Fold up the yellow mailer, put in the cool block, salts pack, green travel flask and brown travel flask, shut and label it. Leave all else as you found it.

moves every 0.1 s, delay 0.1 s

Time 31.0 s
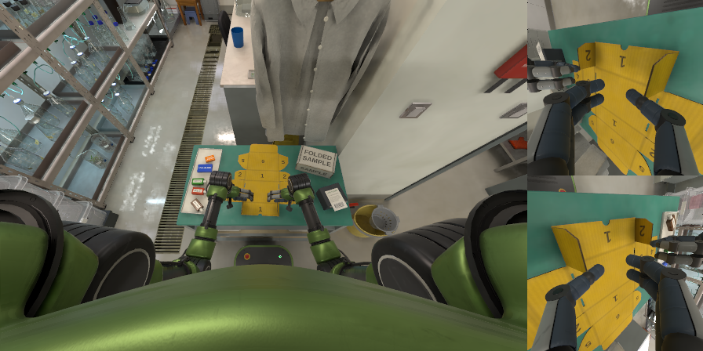C563 R512717325435576504424435503030t500476646i512523647m488523647e555657238 L477717326565576497424565504030t500524645i512477646m488477646e442657240 E500563

R536499552499500494500 L469499556500500505500
R537504552500500495500 L468504555500500506500
R537507550500500495500 L468508553501500506500
R536510549501500494500 L469510552501500506500
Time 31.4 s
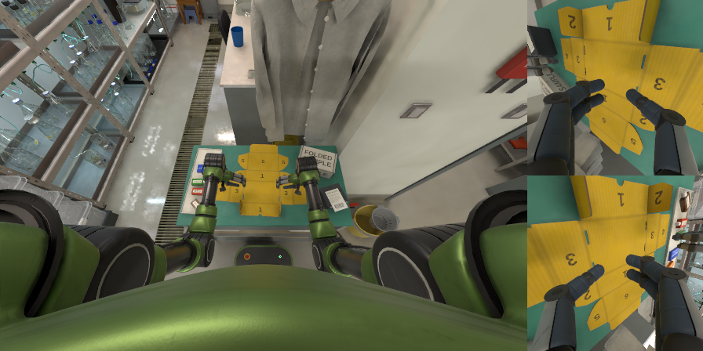C563 R525717342440580502420440504030t500476645i512523647m488523647e552657253 L466717345560580497420560504030t500524645i512477646m488477646e443656257 E500563

R533517548501500494500 L472517550501500506500
R529525546500500494500 L476524548501500506500
R521530538500501494500 L483530539501500505500
R514530528500500495500 L489530529501500505500
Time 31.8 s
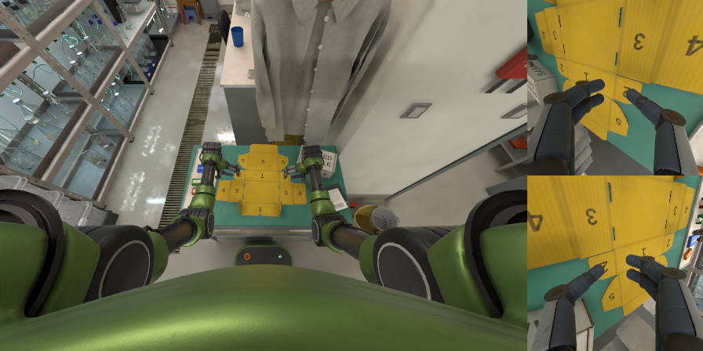C563 R536724360445584502416445504030t500476645i512523647m488523647e553653272 L456724364554584497416555504030t500524645i512477646m488477646e442651277 E500563

R507521514 L495521515
L498509505
hold
hold
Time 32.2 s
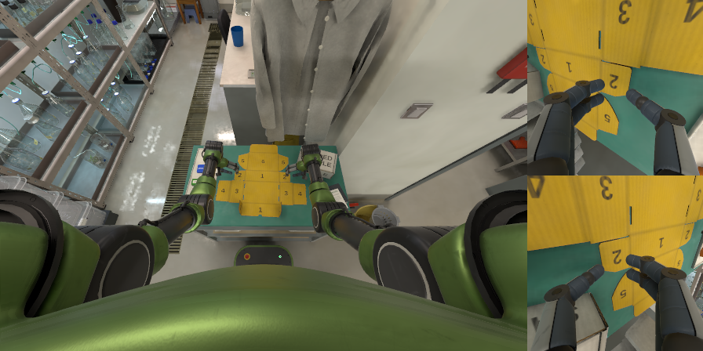C563 R539731365448585502415448504030t500476645i512523647m488523647e553649281 L454731369552586497415552505030t500524645i512477646m488477646e442646287 E500563

hold
R497508499 L502508498500499500500
R495516498 L503516497
R495517498 L504518496
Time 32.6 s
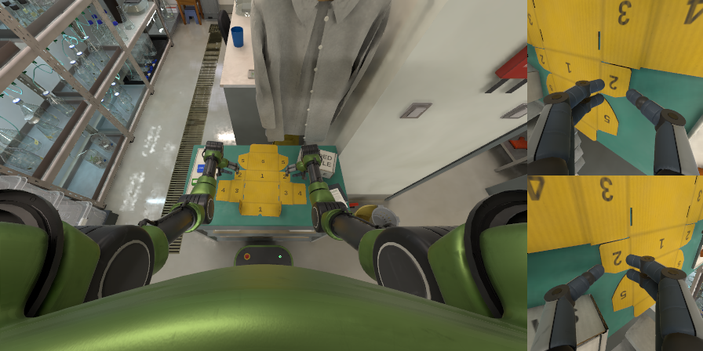C563 R538733365448586502414448504030t500476645i512523647m488523647e553649282 L454733369552586498414552504030t500524645i512477646m488477646e442646288 E500563

R495512498 L505512497
R494506499 L507506497
R492502498 L508502497
R491500499 L509500498
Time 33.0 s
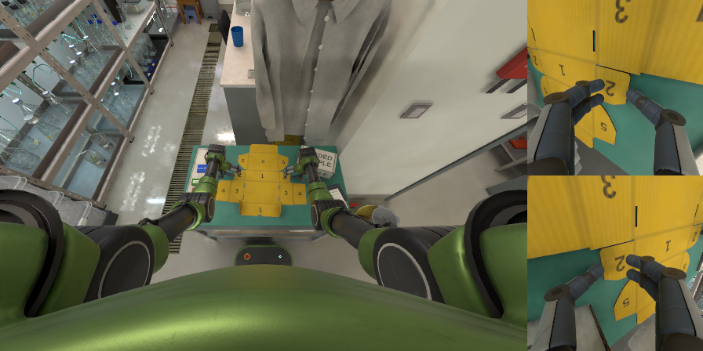C563 R536737365448586502415448504030t500476645i512523647m488523647e552648283 L456737368552586498414552504030t500524645i512477646m488477646e442645289 E500563

R490498499 L510498498
R492492499500500498500 L508492499500500502500
R493486499500500496500 L507487498500500504500t500498500
R491477500500500492500t500505500 L509477499500500507500t500495499
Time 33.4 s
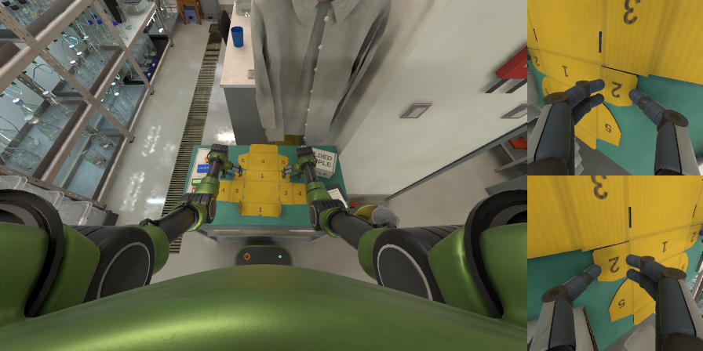C563 R534736365450587502413450504035t500471646i512523647m488523647e551648283 L458736368550587498413550504035t500529646i512477646m488477646e444646289 E500563

R486470500500500490500t500507500 L514470498500500510500t500493499
R478468500500500488500t500508499 L523468497501500511500t500492499
R470471499500500489500t500509498 L531471497501500511500t500491498
R463480499503500492500t500508498 L538480496504500508500t500492498
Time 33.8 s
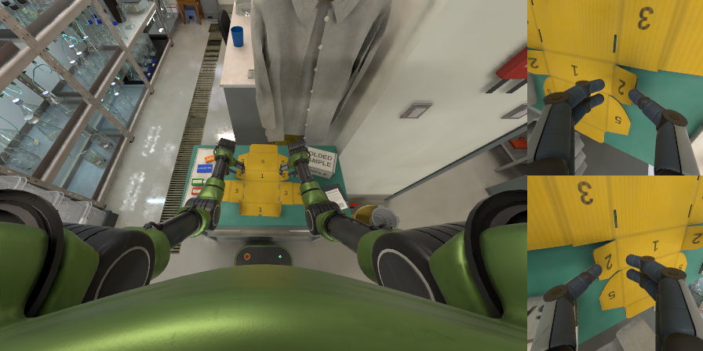C563 R529726365462593502408462504033t500473646i512523647m488523647e548649281 L463726368538592499408538504033t500527646i512477646m488477646e447648284 E500563

R463489498506500496500t500506499 L536489495506500504500t500493499
R485498499502500499500 L515498497503500501500
R511505499497500502500 L488505500496500498500t500499500
R532510499495500506500t500499500 L469509503494500494500t500503501
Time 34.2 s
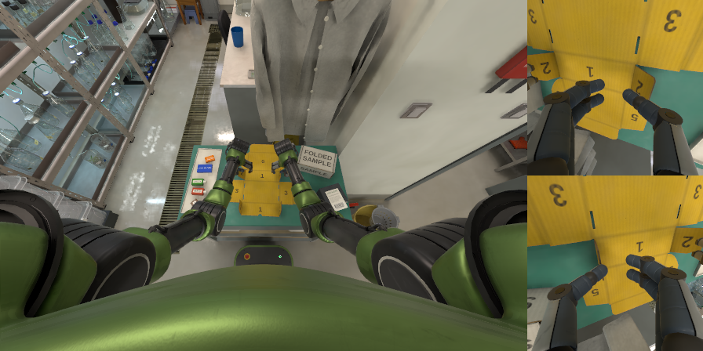C563 R520722366467594505406467503025t500481644i512523647m488523647e543649280 L472722367533594503406533506025t500519645i512477646m488477646e452649281 E500563

R539515498497500509500t500497501 L461513503496501491500t500505501
R543522498499500510500t500495501 L457519502499500490500
R543524497500500509500t500495501 L457522501500500492500
R531517496 L469516499500500495500
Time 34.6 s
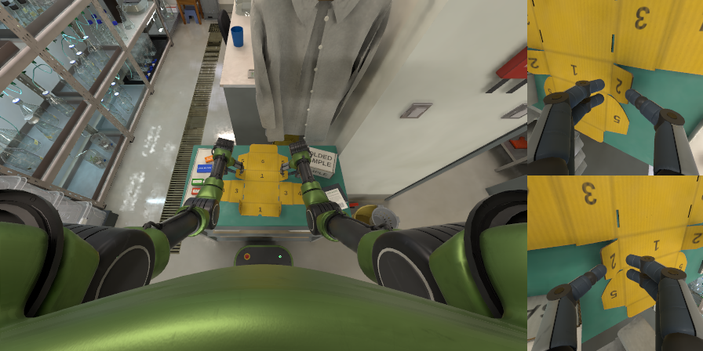C563 R534728365458591502409458504028t500479645i512523647m488523647e548649280 L458728368542591498410543504029t500523646i512477646m488477646e446648284 E500563

R516507497
L496501499
hold
hold
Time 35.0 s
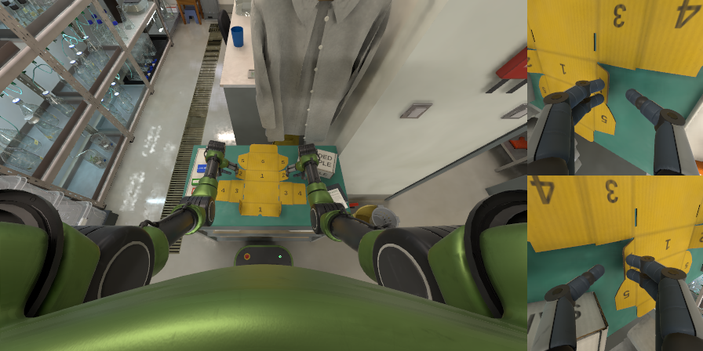C563 R540731364455589502411455504030t500476645i512523647m488523647e552649281 L453731368545589498411545504030t500524646i512477646m488477646e443647286 E500563

R494509499 L506509498
R487516500500500498500 L513516498500500502500
R480514500500500497500 L521514498501500504500
R475504501500500496500 L525504498501500504500
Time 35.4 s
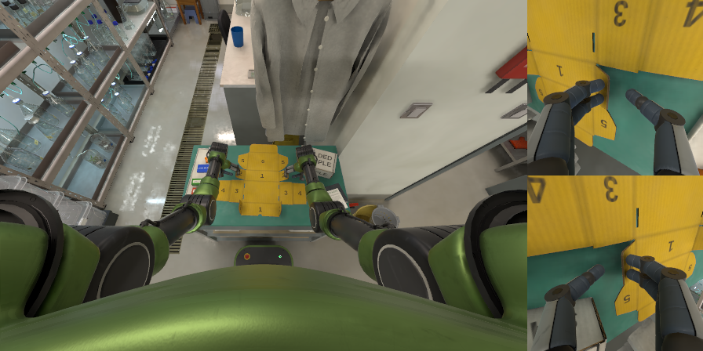C563 R537735364456590502410456504030t500476645i512523647m488523647e551649282 L455735368544590497410544504030t500524646i512477646m488477646e444646287 E500563

R477486500500500500500 L523486498501500500500
R480471499501500505500 L520471498500500495500
R476464498503500512500 L524464496501500488500
R468468498506499517500 L532468495504500482500
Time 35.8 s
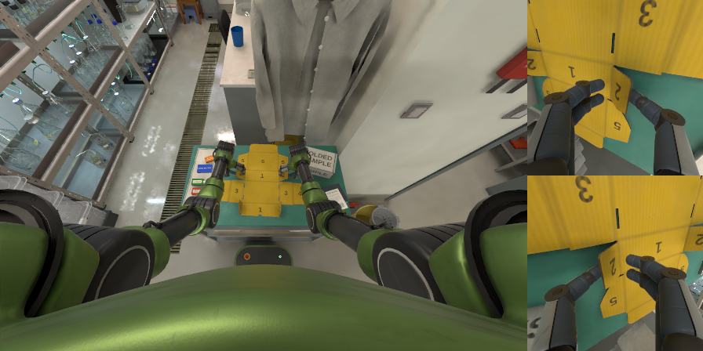C563 R529730365455589502411455504031t500476645i512523647m488523647e548649281 L463730368545589498411545504030t500524646i512477646m488477646e447647285 E500563

R461484496513498521500 L538484493511502478500
R459501495519498521500 L540501492517503478500
R465519494519498516500 L535519491518502482500
R473529495516499510500 L527529492515501488500
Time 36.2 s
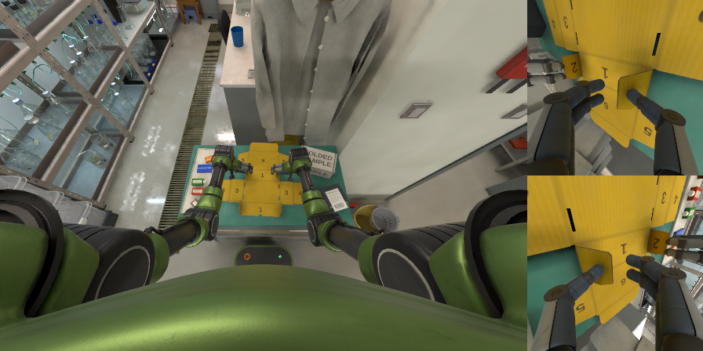C563 R515725364435575515424436493031t500475645i512523647m488523647e549652273 L477725366566575508425564514031t500525646i512477646m488477646e446651276 E500563

R485530497509499505500t500501500 L515530495509501494500t500499499
R494523499 L506523498
R499505501500500501500 L501505501500500499500
R500487500498500500500 L501487501498499500500
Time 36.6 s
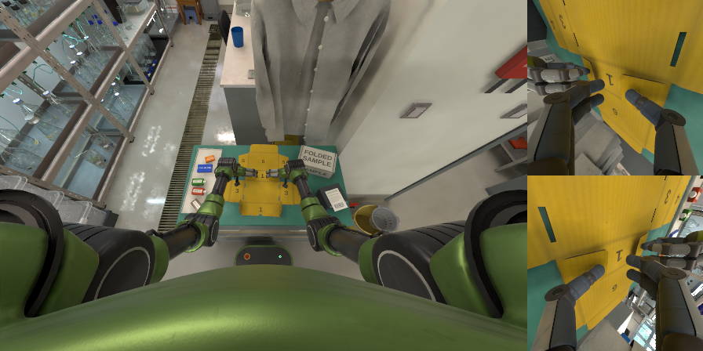C563 R509734364430569521428432485030t500477645i512523647m488523647e549653270 L483734365572568515430568522029t500523645i512477646m488477646e446653273 E500563

R501470499499501497500 L499470499498499503500t500501501
R503461496500502495500 L497460498500498506500
R507460483505503493500 L492455500501498510500
R511464468510503492500 L486457503502497514500
